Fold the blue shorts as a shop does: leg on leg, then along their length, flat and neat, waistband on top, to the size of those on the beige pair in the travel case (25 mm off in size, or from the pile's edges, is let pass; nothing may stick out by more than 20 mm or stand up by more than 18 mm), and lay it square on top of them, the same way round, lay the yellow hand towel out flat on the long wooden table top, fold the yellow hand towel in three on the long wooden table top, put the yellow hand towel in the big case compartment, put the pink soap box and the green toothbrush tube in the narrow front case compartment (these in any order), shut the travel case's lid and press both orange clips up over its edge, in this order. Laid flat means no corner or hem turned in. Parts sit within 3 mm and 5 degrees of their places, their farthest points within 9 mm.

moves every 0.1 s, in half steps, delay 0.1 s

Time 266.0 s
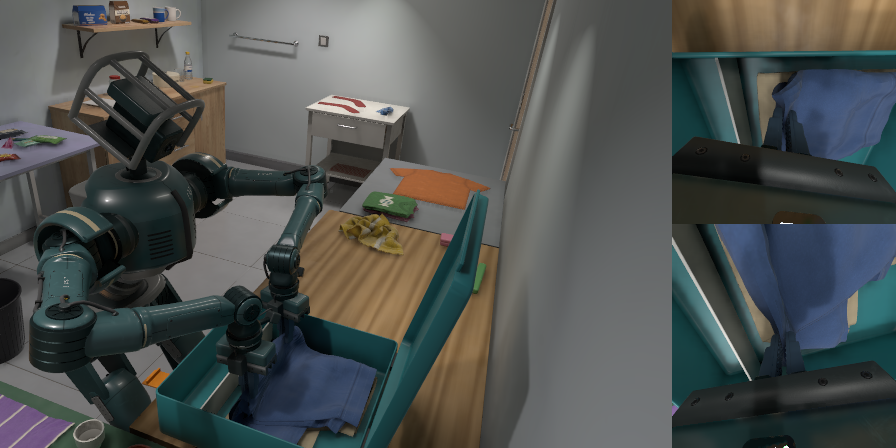C527 R478694440509600497593491465007e415626397 L494693485509600497584490446007e499623559

R546426481496500491500 L549428481496498491500
R546422481496500491500 L549424481497500489500
R544418485496500491500 L545420483497500489500
R537418485496500491500 L539418486496500491500
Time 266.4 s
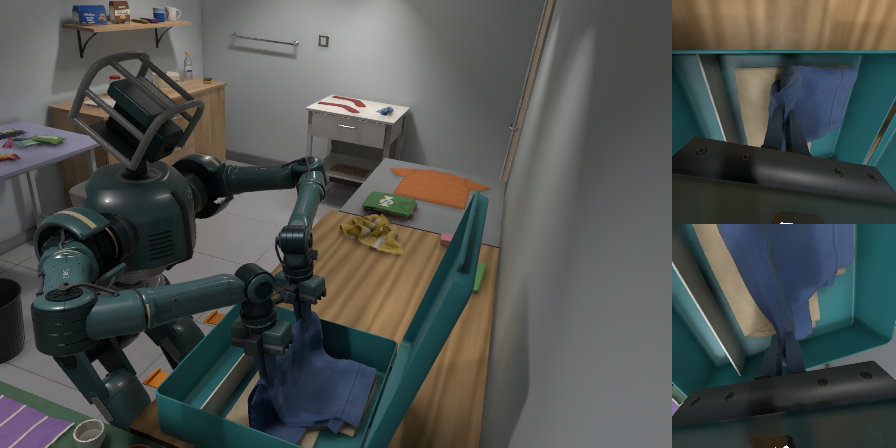C527 R487679436515599494592484466007e416620398 L504678481516599494583484447007e498617559

R529418487496500491500 L531418488498500492500
R524416491498500492500 L525418490498500492500
R520416494499500495500 L520416494499500495500
R515412495498500496500e504462516 L518412494499500495500
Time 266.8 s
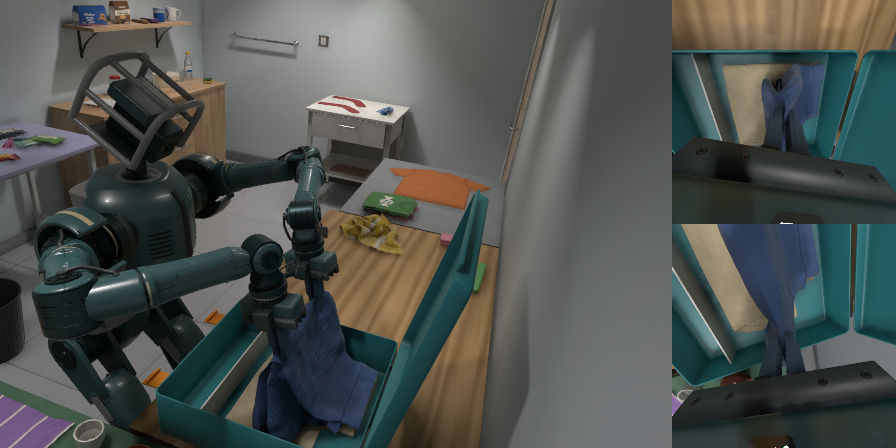C527 R493664434521598492591478466007e417614400 L510663479521598493582479447007e495610558

R512412496498500496500e501458517 L515412495499500495500
R509412496499500495500 L509412496499500495500
R504412498 L505414499
R497414501 L500414500
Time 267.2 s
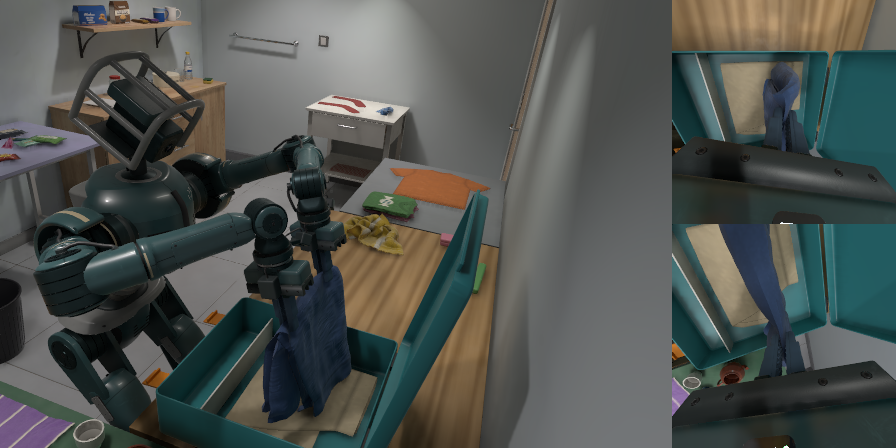C527 R496643433524597492591475466007e418607404 L513642478524597491581475447007e492602556

R493414503498500499500 L496414502
R491414504 L491414504
R485414505 L487414506
R481418507 L482416506
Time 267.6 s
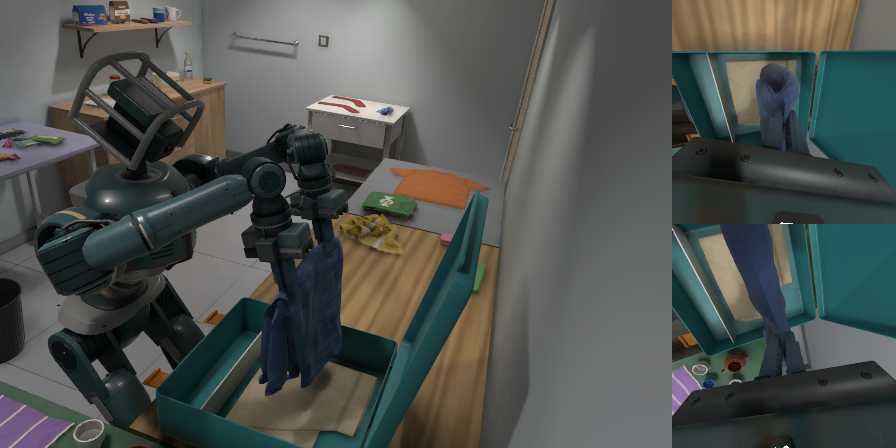C527 R495625433524597491591474466007e418600408 L511625478524597491581475447007e487595554

R482432506 L484432507
R485450505 L488450504
R493474503 L493474503
hold
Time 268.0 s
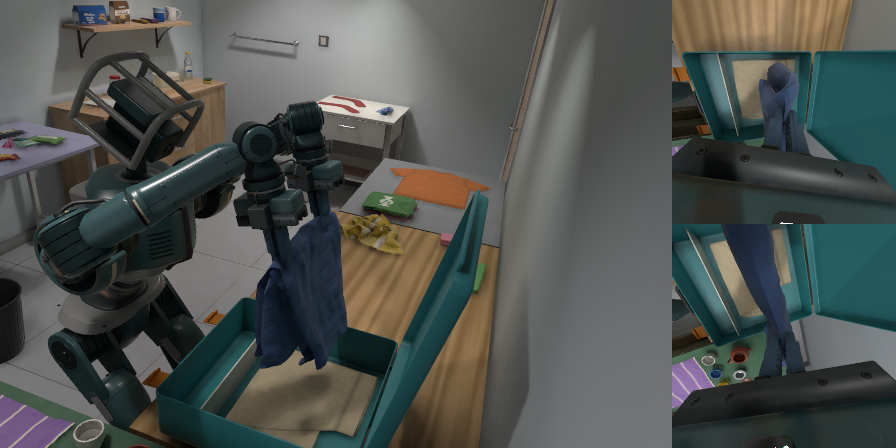C527 R492612435524597491591474466007e418594411 L508612479524597491581475447007e482589552

L500500500
R500500500
hold
hold
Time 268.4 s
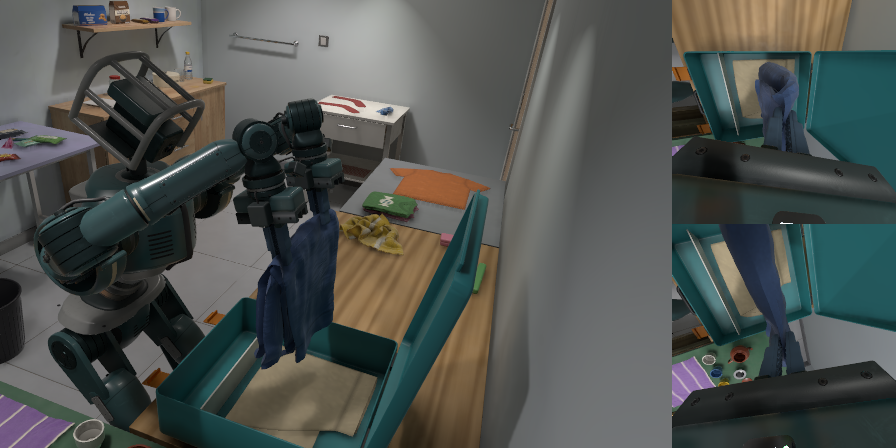C527 R492612435524597491591474466007e418594412 L508611479524597491581475447007e481589551

hold
B499502500
B496505500
B494508500
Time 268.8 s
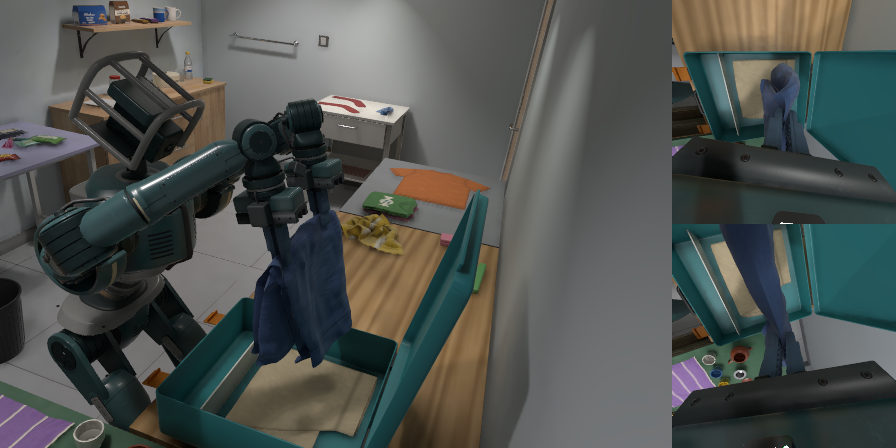C527 R492612435524597491591474466007e418594412 L508611480524597491581475447007e481589552

B491512500
B489515500
B486519500
L499498502499500497500 B484522500
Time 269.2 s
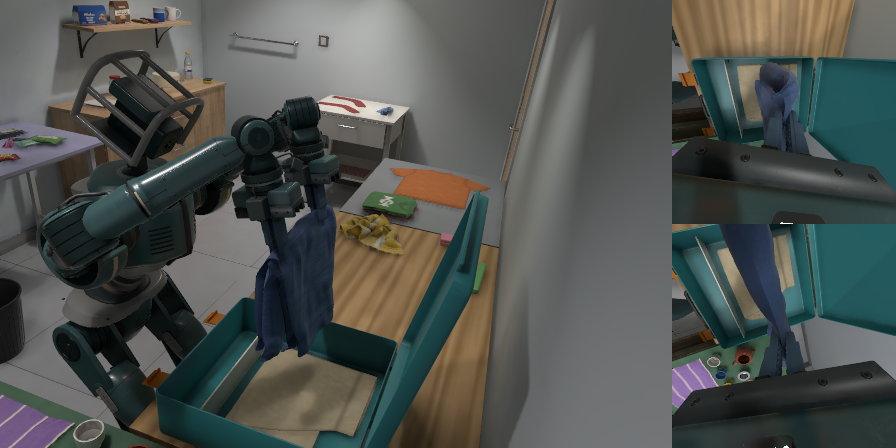C527 R490612441524597491591474466007e416594417 L506611486524597491581475447007e480589557

B481525500
B479527501
B478529501
B476532500
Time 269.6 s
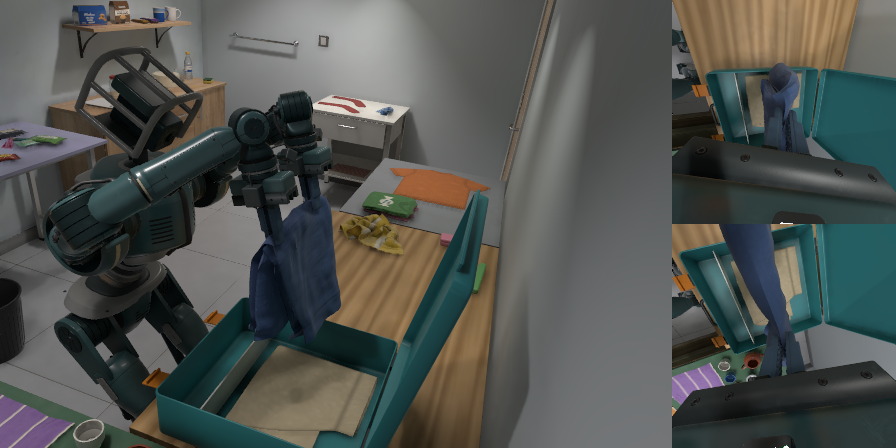C527 R486612454524597491591474467007e413594429 L502611499525596491581474447007e476589569

B474534500
B473536500
B472537501
B471539500
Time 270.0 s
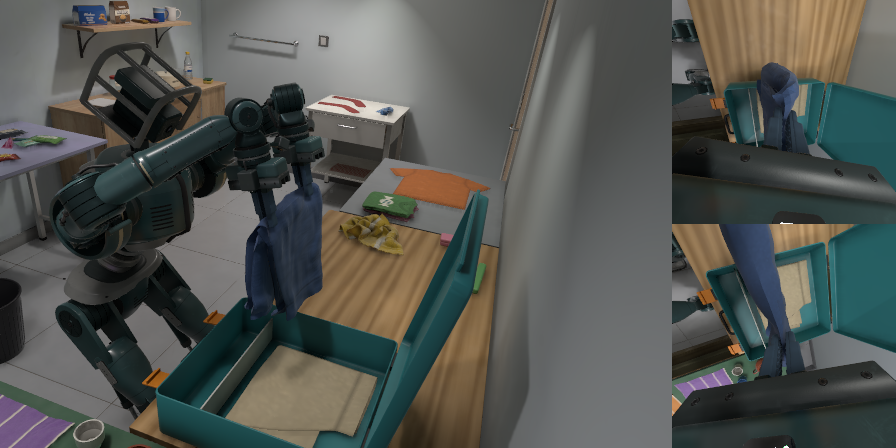C527 R481612472524597491591474467007e408594446 L497611516525596491581474447007e471589586

B470540500
B470541500
B470541501
B469541501
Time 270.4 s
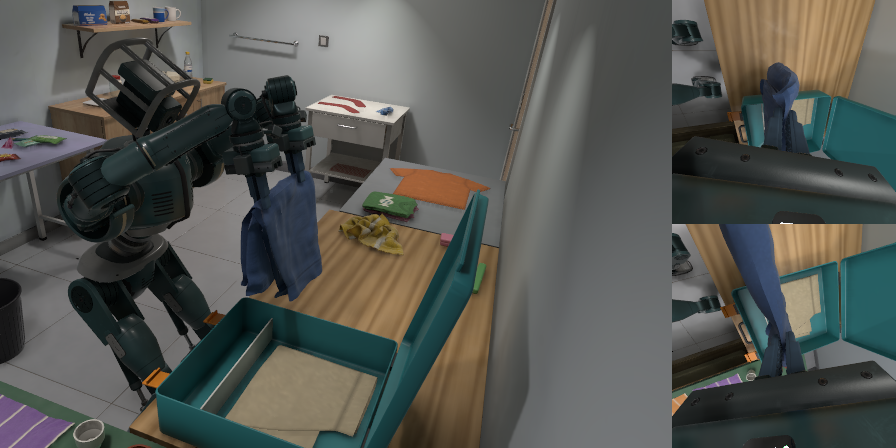C527 R475612492524597491591474467007e403594466 L492611537525596491581474448007e466589606

B469540500
B470540500
B471539500
B472538501
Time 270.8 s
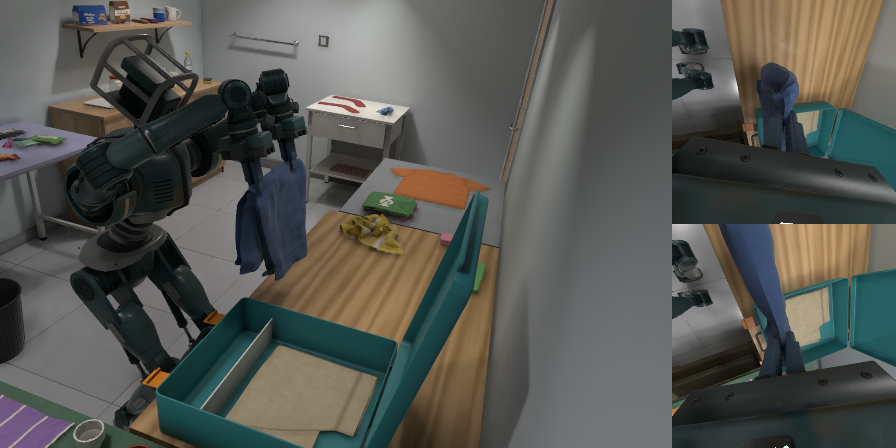C527 R469612512524597491591474467007e397594487 L486611557525596491581474448007e460589627

B473536501
B474534500
B475532500
B477531500
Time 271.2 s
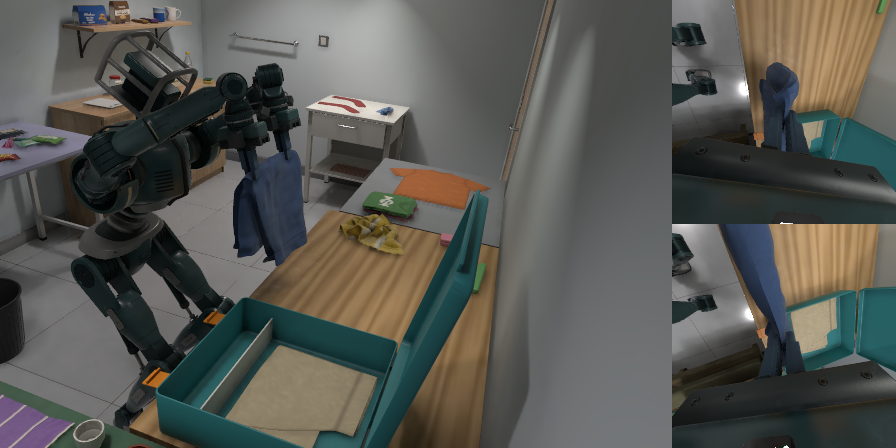C527 R464612531524597491591474467007e391594505 L480611575525596491581474448007e454589645

B479528500
B481525500
B483522501
B486520501
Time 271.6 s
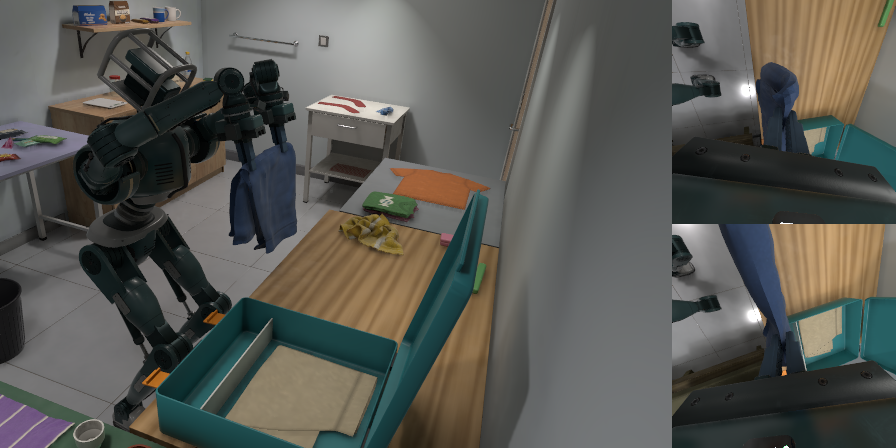C527 R460612544524597491591474467007e387594519 L476611589525596491581474448007e450589660

B488516500
B491513500
B493509500
B496506500
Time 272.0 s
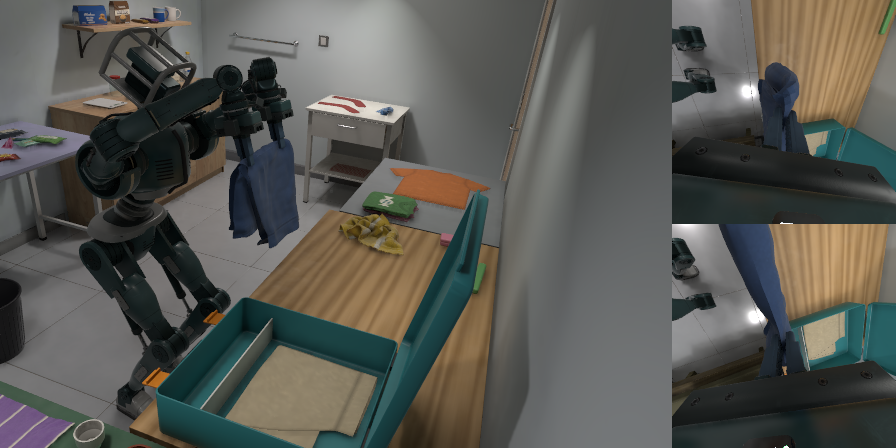C527 R458612552524597491591474467007e385594528 L474611597525596491581474448007e447589668

hold
hold
hold
hold
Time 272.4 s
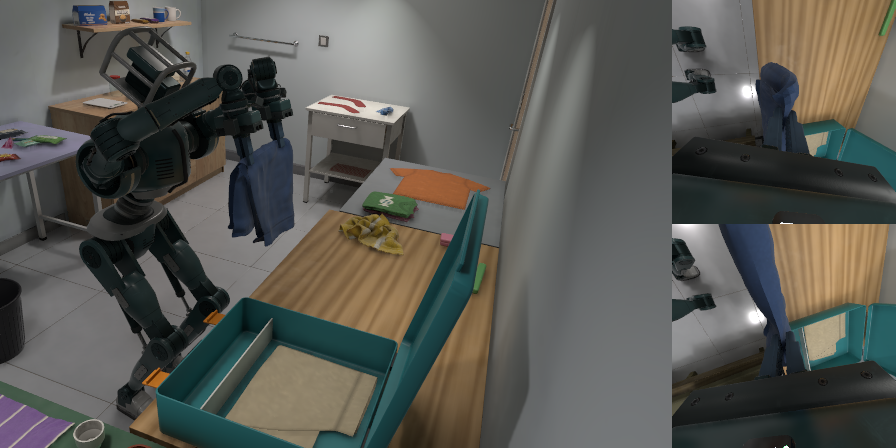C527 R458612553524597491591474467007e384594530 L474611598525596491581474448007e447589670

hold
hold
hold
hold
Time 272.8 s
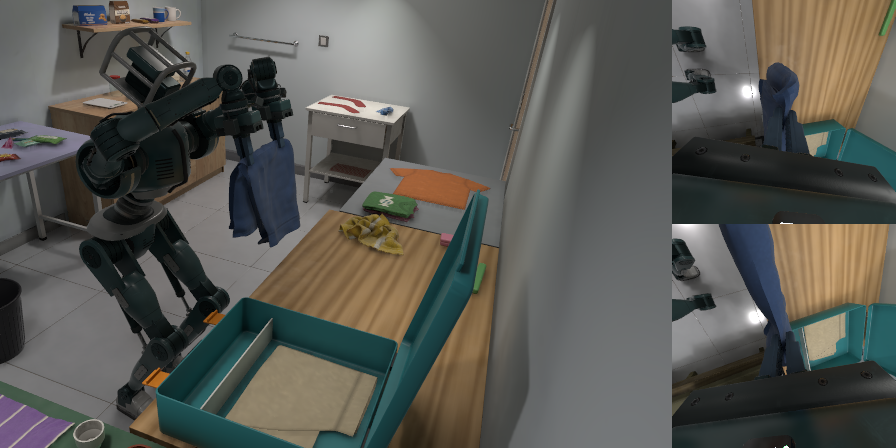C527 R458612553524597491591474467007e384594529 L474611598525596491581474448007e447589670

hold
hold
hold
hold
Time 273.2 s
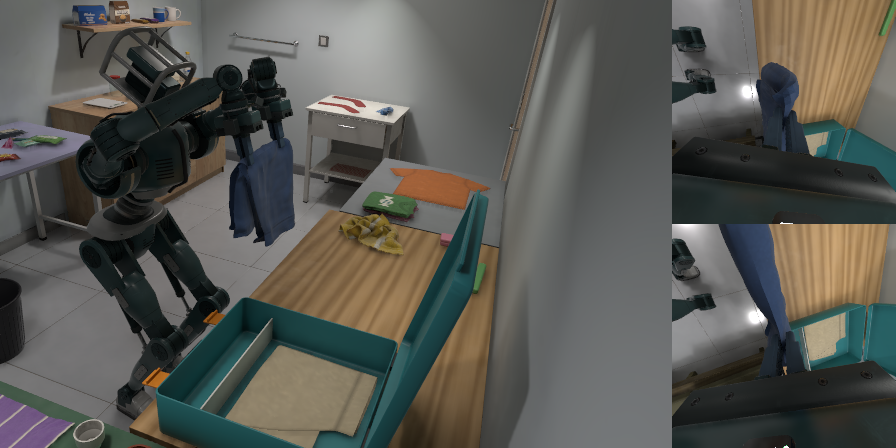C527 R458612553524597491591474467007e384594529 L474611598525596491581474448007e447589670

hold
hold
hold
hold
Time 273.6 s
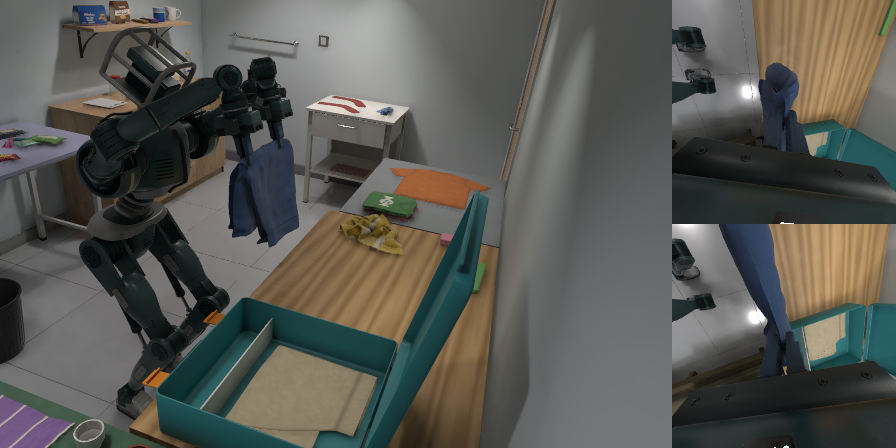C527 R458612553524597491591474467007e384594529 L474611598525596491581474448007e447589670

hold
hold
hold
hold
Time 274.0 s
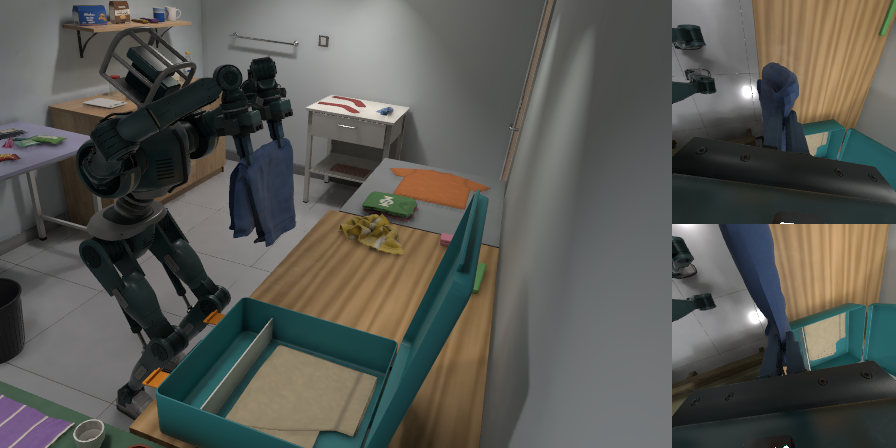C527 R458612553524597491591474467007e384594529 L474611598525596491581474448007e447589670

hold
R500500500 L500500500
R500510500e500512500 L500510500e500512500
R500528500e500528500 L500528500e500528500
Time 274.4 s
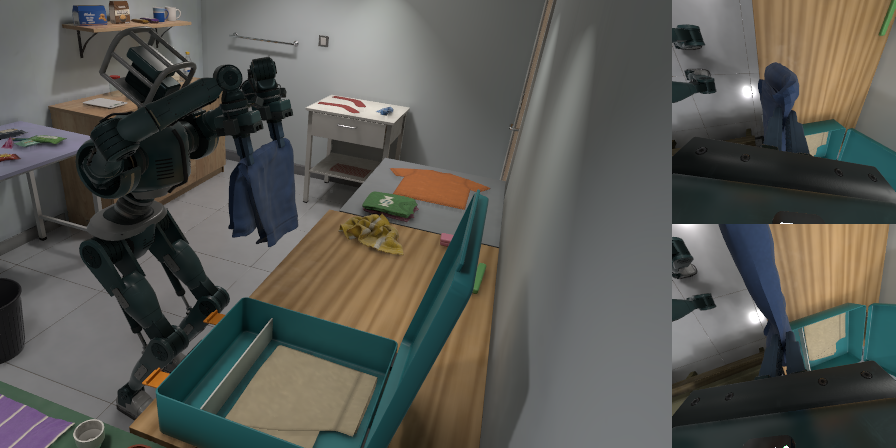C527 R458612553524597491591474467007e384594529 L474611598525596491581474448007e447589670

R500544500e498542499 L500544500e502542501
R500548500e498546499 L500548500e501544503
R500544500e500544500 L499544502e500544500
R500532500e501538503 L499532502e497538498
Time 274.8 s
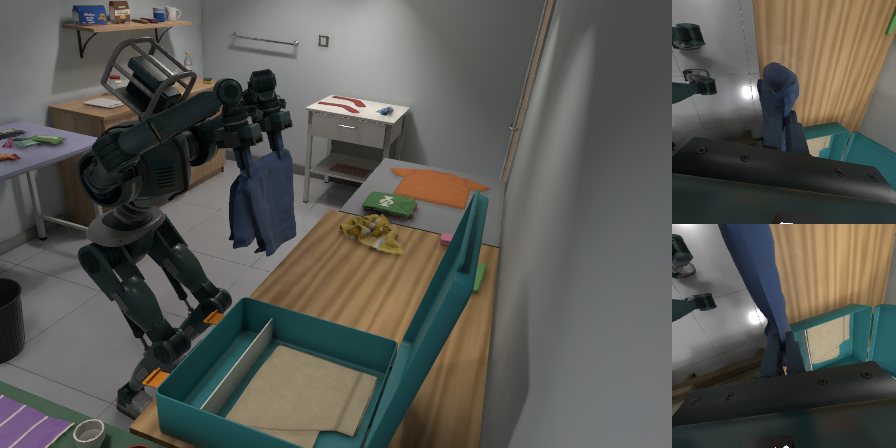C527 R458620553524597491591474467007e384601529 L474619598525596491581474448007e447596670

R500514500 L500516500
hold
hold
hold
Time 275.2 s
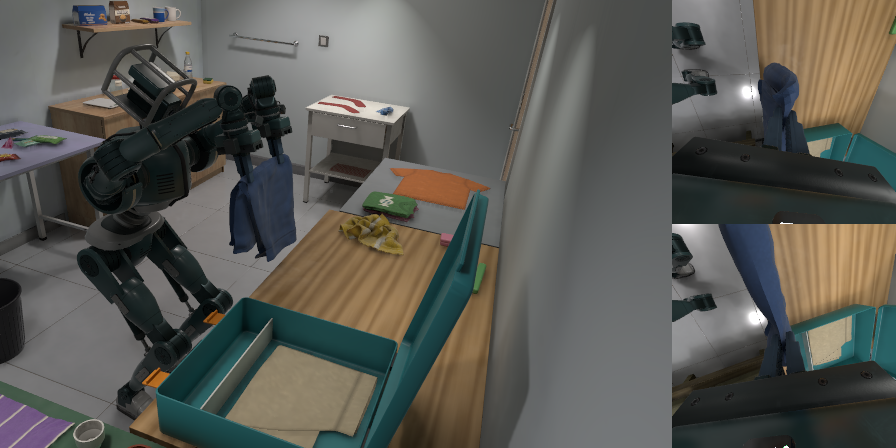C527 R458624553524597491591474467007e385606530 L474624598525596491581474448007e447601670

hold
hold
hold
hold
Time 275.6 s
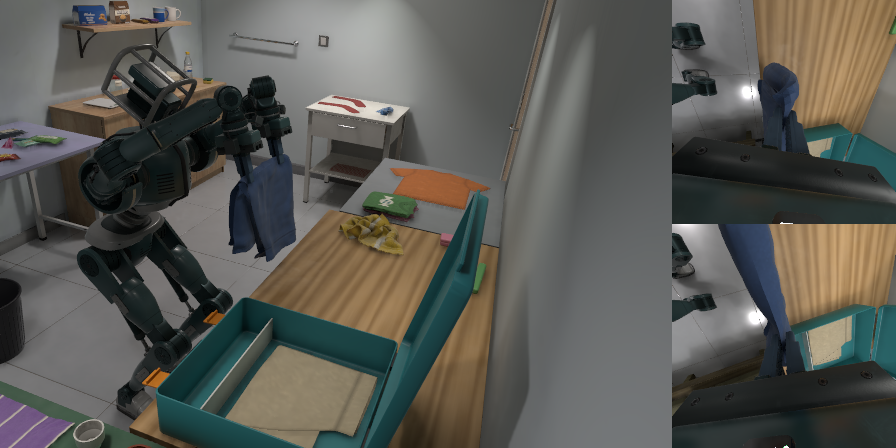C527 R458625553524597491591474467007e384606530 L474624598525596491581474448007e447601670

R498502503 L498500503
R493512515502500501500 L493510515501500503500
R488524528501500503500 L489522529501498503500
R483540543501500505500 L485540544501498505500
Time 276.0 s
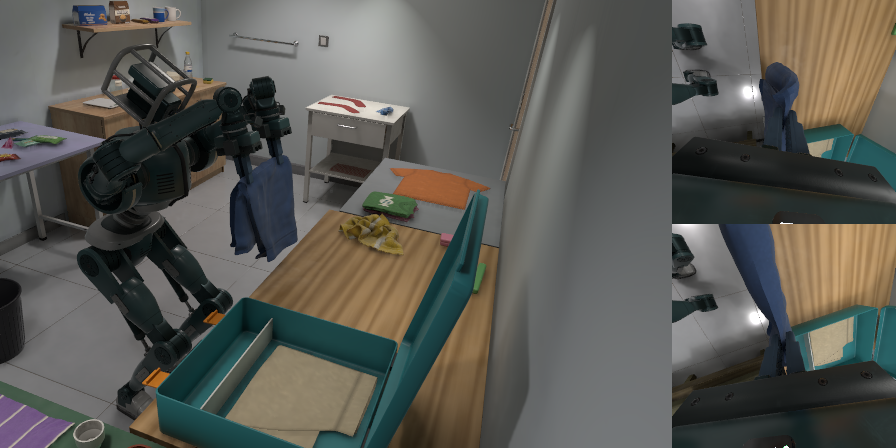C527 R457626555524597491591475467007e384606529 L473625600524597492582475448007e448601671

R478554555502500508500 L478554555502498508500
R478562552504502509500 L479562553503496511500
R481566542505502508500 L483564543501496510500
R488572530504500505500 L487570532502498508500
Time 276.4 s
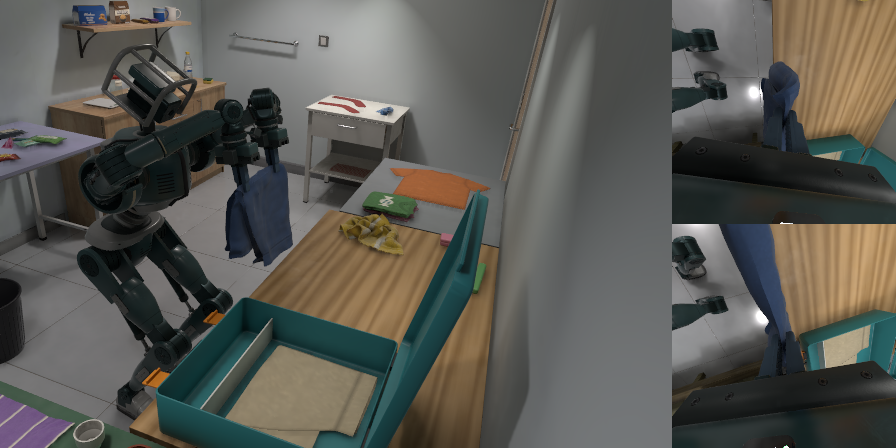C527 R453638565519598492592480466007e386609528 L470637610519598493584480450007e453605684

R494576522502500504500 L491576523
R495582516 L494584517
R495588511e501528487 L494588513
R496592510e501528487 L495590511
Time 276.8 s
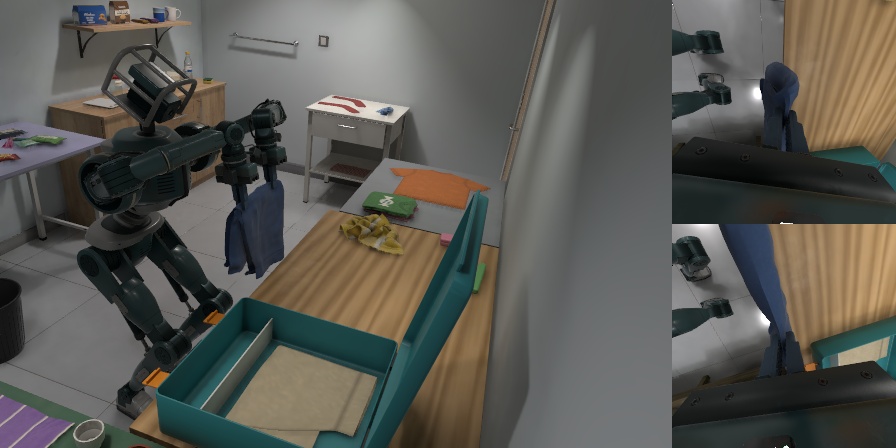C527 R451654570516598494592483465007e387615525 L468653614516598494585483450007e458612691

R498588508 L496588510
R499580509 L498580508
R503570507 L499570506
R510558504 L508558502
